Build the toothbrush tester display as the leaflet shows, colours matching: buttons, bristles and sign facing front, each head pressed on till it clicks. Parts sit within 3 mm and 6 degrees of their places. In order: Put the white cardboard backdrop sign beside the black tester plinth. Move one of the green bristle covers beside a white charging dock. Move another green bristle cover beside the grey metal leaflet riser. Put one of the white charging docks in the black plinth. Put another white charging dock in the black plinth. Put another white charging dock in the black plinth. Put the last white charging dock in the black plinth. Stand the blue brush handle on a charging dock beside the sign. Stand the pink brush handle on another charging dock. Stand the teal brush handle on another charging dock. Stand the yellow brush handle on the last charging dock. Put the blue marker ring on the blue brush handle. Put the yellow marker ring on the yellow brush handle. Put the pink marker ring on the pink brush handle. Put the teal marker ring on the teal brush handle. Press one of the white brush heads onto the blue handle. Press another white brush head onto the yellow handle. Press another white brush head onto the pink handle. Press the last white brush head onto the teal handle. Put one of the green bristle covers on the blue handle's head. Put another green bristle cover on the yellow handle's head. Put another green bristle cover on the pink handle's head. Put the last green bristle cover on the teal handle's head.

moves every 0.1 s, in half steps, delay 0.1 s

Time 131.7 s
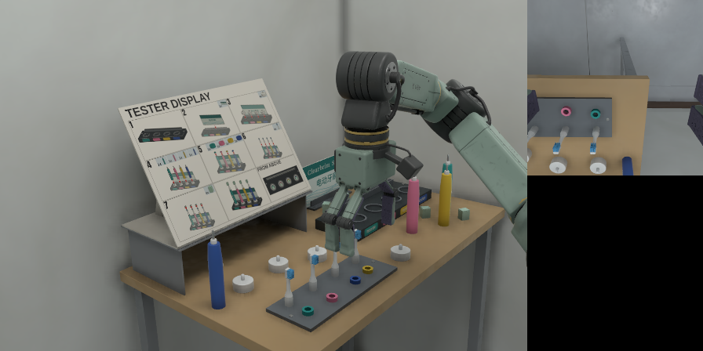C518 R537592449500600500433500426120e589559517

hold
B501498500
B505493500
B510485500
B515478500
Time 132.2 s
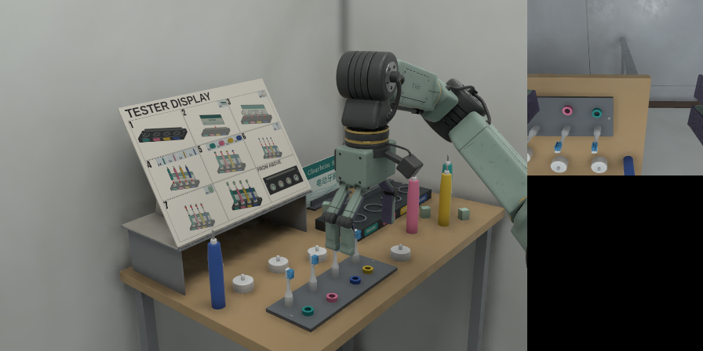C518 R537591451500600500433500426120e589559520

B519471500
B522466499
B525461499
B527459499
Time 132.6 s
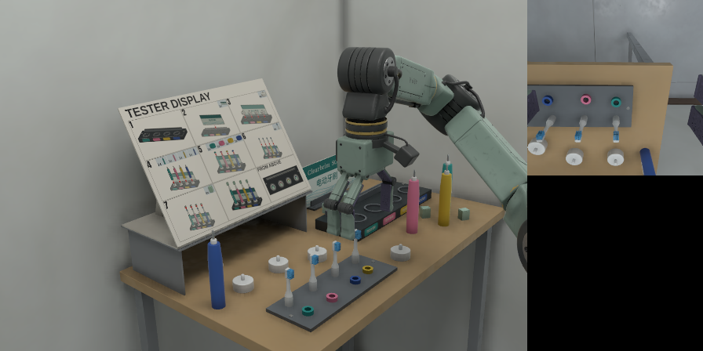C518 R539592465500600500433500426120e591559531

B528458500
B527459500
B526461500
B524463500
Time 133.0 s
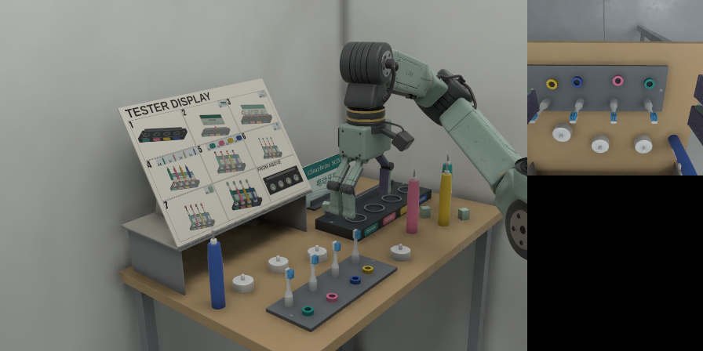C518 R543592486500600500433500426120e594559551

B521468500
B518473500
B513480499
B509487499
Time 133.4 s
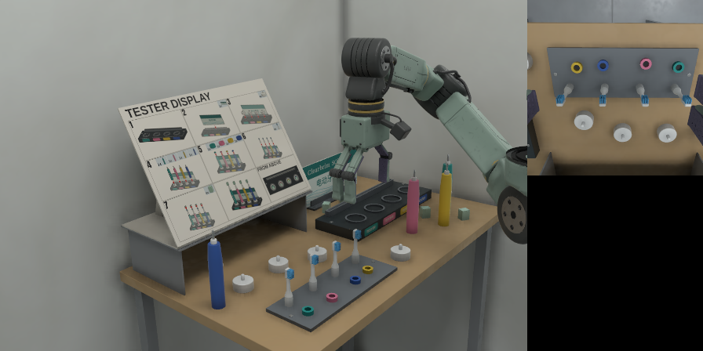C518 R545592501500600500433500426120e597559567

hold
hold
hold
hold
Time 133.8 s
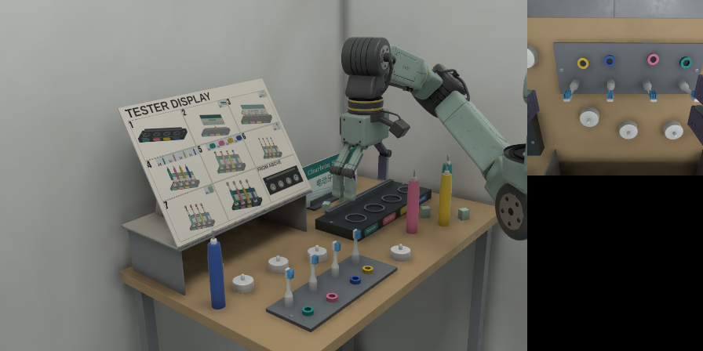C518 R545592503500600500433500426120e597559572

hold
hold
hold
R499502524500508500460
R497504554500518500460
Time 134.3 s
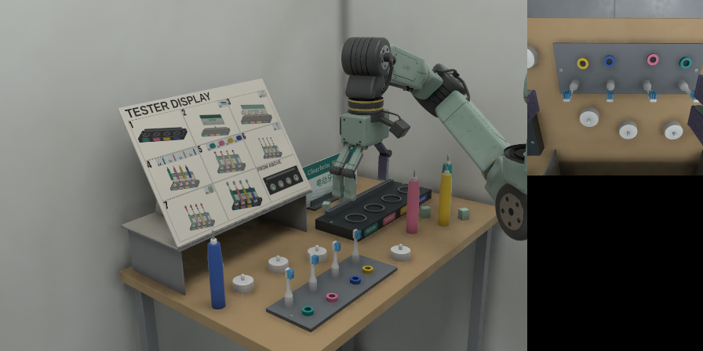C518 R545592503500600500433500426120e597559571

R496506582500528500460
R497508600500534500460
R495508610500538500460
R495508610500538500460
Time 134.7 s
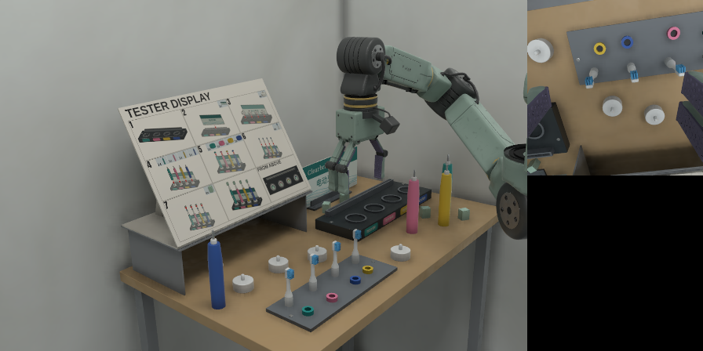C518 R545593519500600500421500439101e607563576

R495508610502538500460
R496508612502538500460
R496508612502538500460e548502504
R493508610502538500466e552476491
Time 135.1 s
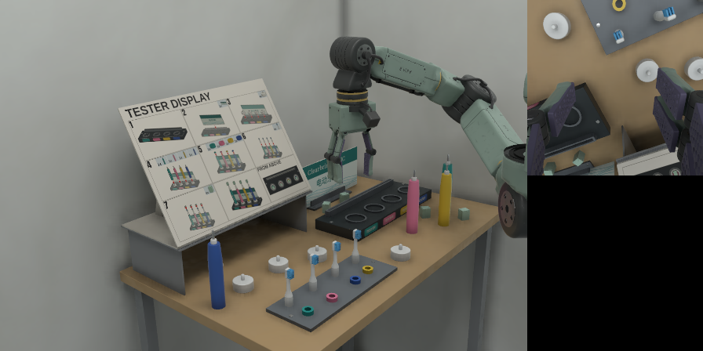C518 R544594542500600499407500463064e618568580

R494508612502538500500e548474490
R495508610502538502500
R496508612502538502500
R494508612502538500500
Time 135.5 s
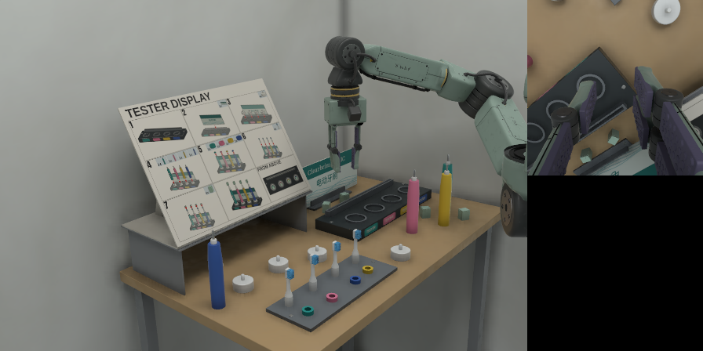C518 R543596564500600499401500488030e627565579

R493508608502538500500
R493508610502538500500
R494508612502538500500
R491508611502538500500
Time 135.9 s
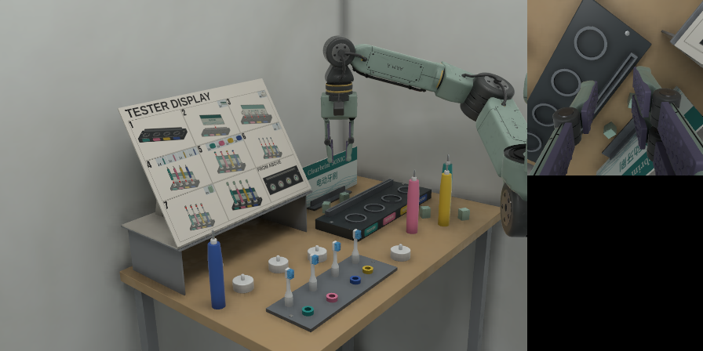C518 R543598587500600499401500516030e627567579

R492508613502538502500
R493508608502536502500
R493508610502538500500
R491510609502538500500
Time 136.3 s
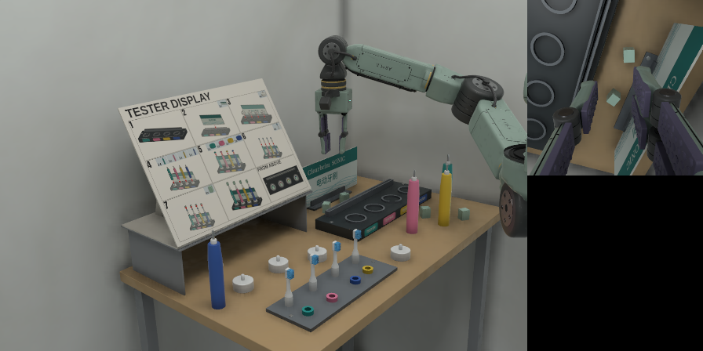C518 R542600611500600499409501542030e621568580

R491512603504536500500
R492516590504530502500
R493520562504520502500
R496524538502512500500
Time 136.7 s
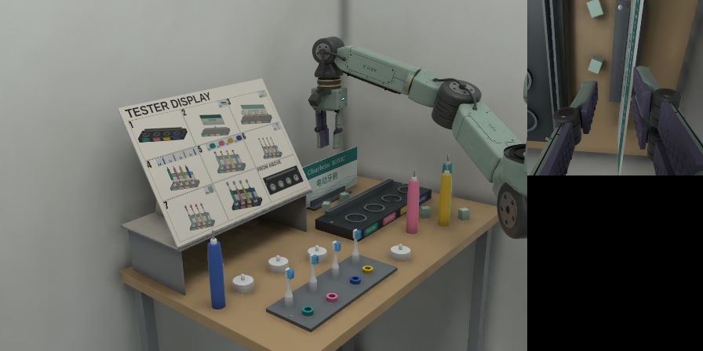C518 R541602631500600499422501563030e609570579

R497518516
hold
hold
hold
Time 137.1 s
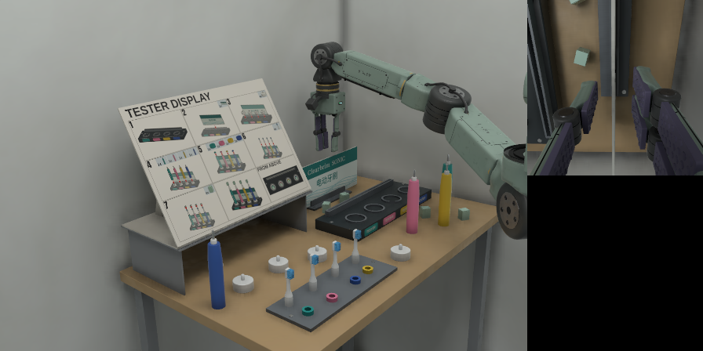C518 R541606636500600499426501567030e605572579

hold
hold
R498498498
hold
hold
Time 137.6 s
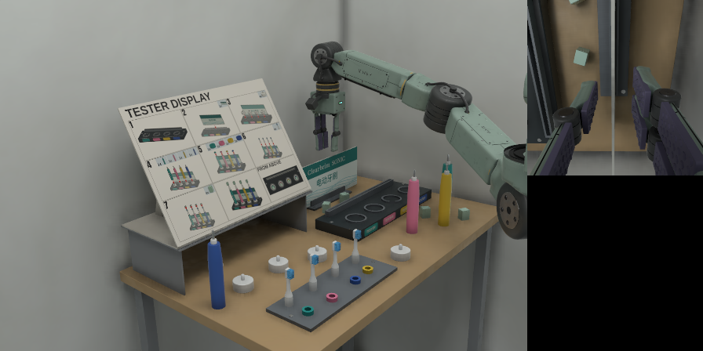C518 R541606636500600500426500567030e605572579

hold
R496522492
R491546486
R494562490
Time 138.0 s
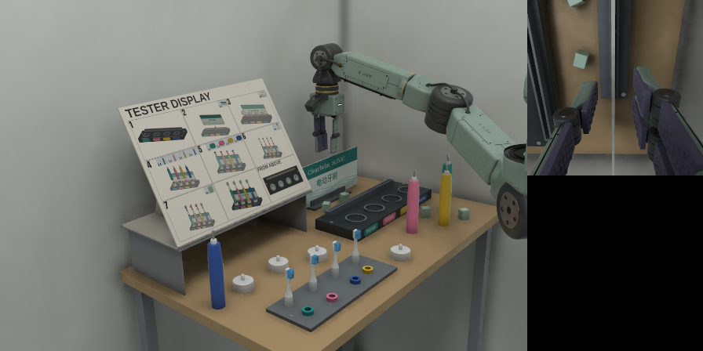C518 R540608635500600500426500567030e606572579

R498564496
R500552498
R500534498
R500516500
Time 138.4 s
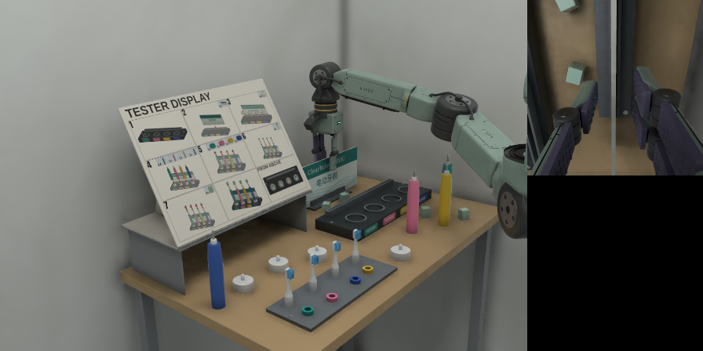C518 R539620634500600500426500567030e610578582

hold
hold
hold
R500500500502500500470
hold
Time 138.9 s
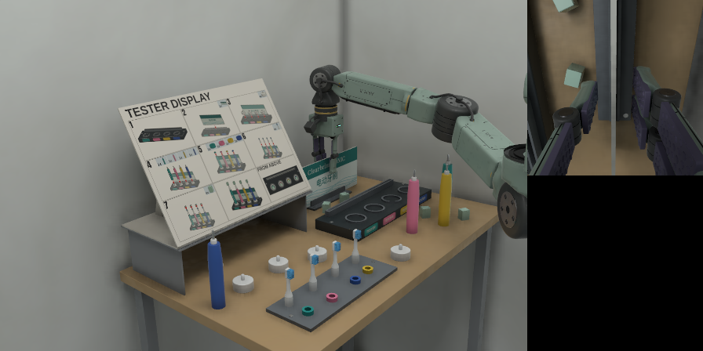C518 R539621634500600500426500567030e611579582

hold
hold
hold
hold
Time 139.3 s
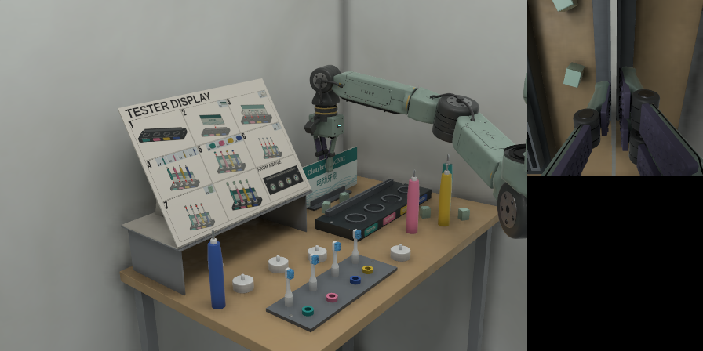C518 R539621634500600501426500567003e611579582

hold
hold
R500490500
R500470500
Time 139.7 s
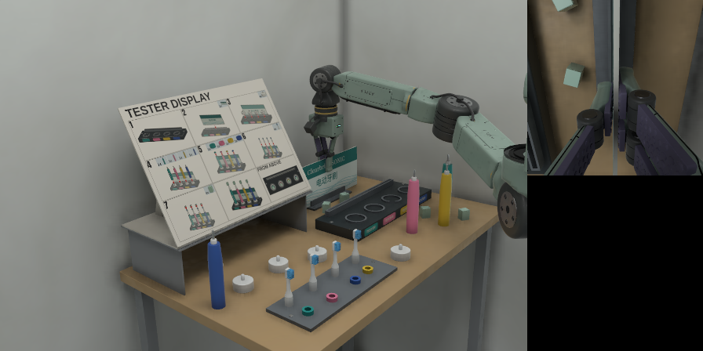C518 R539621634500600501426500567002e611579582

R508454492
R525448477
R548454460
R567464443
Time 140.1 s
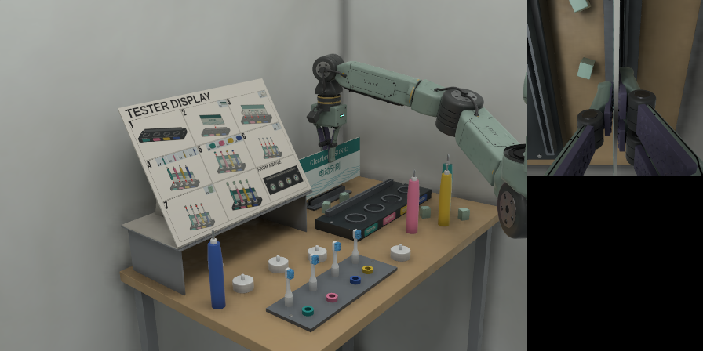C518 R542612631500600501426499567002e613575582

R575476432
R575484434
R561496445496500500500
R540510464
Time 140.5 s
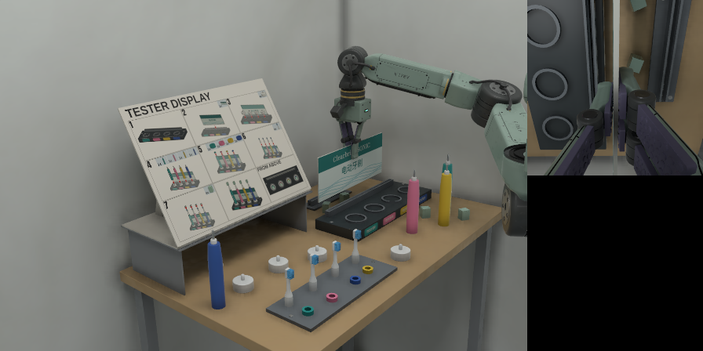C518 R557608618500600502426499567002e634571580

R521516481
hold
R502502498
hold
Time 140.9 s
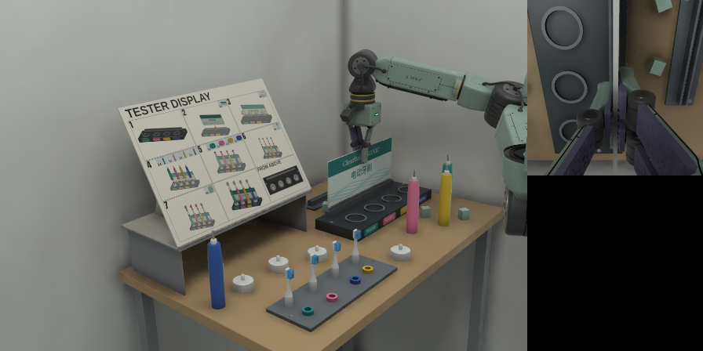C518 R561610614500600500426500567002e641572579

hold
hold
hold
R500502500
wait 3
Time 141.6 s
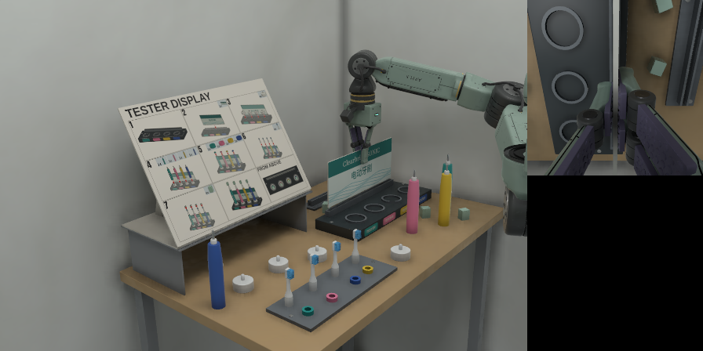C518 R561610614500600500426500567002e641572580

R502500502502500498500
R502502502504500496500
R502508500
R500512500502500498500
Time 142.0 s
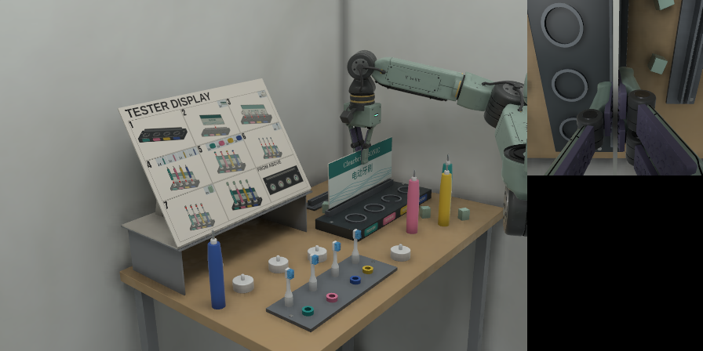C518 R561610615502600502426500567002e641571579

R498510498
R496506496
R498506498498500502500
R500508502496500504500
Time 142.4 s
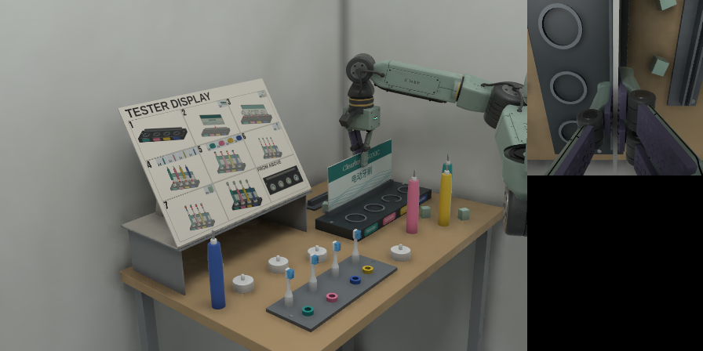C518 R561612614502600502426500567002e641572580

R502512504
R500512504
R500512502498500500500
R498512502
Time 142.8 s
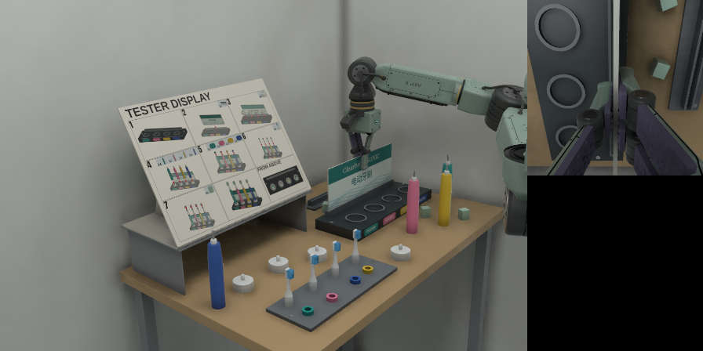C518 R561615615500600500426500567002e642574580

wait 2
R500502500500500500500
hold
R500502500500500500510
R500502500500500500507
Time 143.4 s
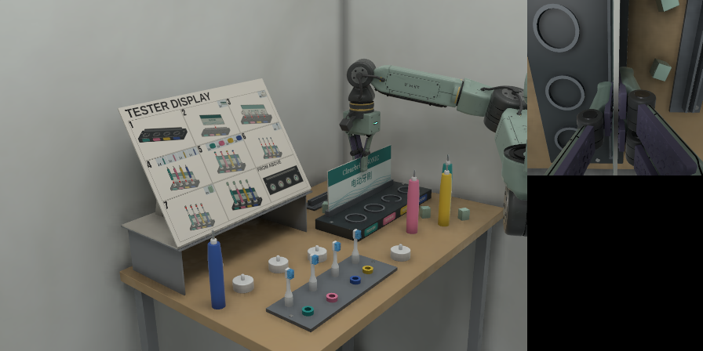C518 R561616615501600500426501567002e641574580

hold
hold
hold
hold
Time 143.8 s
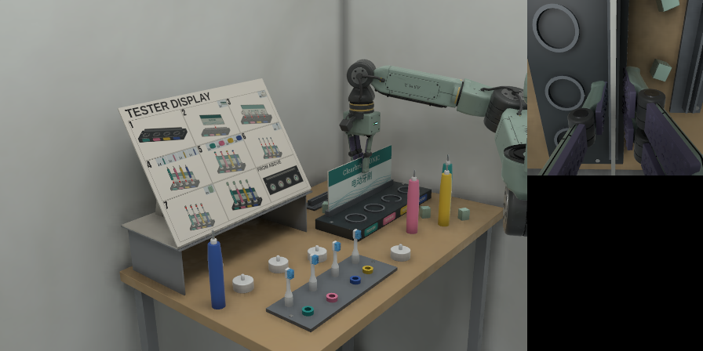C518 R561616615501600500426501567013e641575580

hold
hold
R500478500500500500526
R500456500
